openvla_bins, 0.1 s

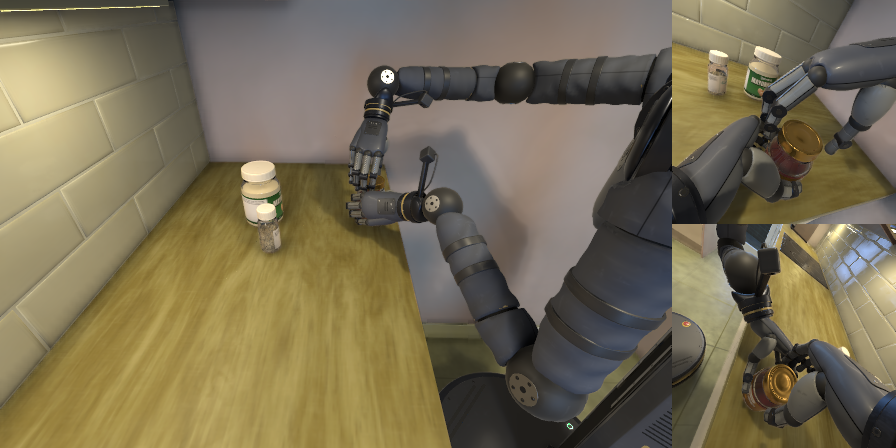R 89 -104 763, 0 82 57, -32 54 -78, 73, tips 15 2 124, 21 91 125, 4 91 125, -13 91 122, -27 91 109. L 87 -57 794, -5 -6 100, 100 -2 5, 63, tips 14 -8 124, 21 -86 125, 4 -86 125, -13 -85 122, -28 -83 109. Camera 450, 1 -82 -57

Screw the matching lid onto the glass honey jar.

128 128 128 127 124 126 166 128 128 128 128 128 128 128 128 128 128 128 128 128 128 128 128 128 128 128 128 128 127 128 128 128 128 128 128 128 128 128 128 128 128 128 128 128
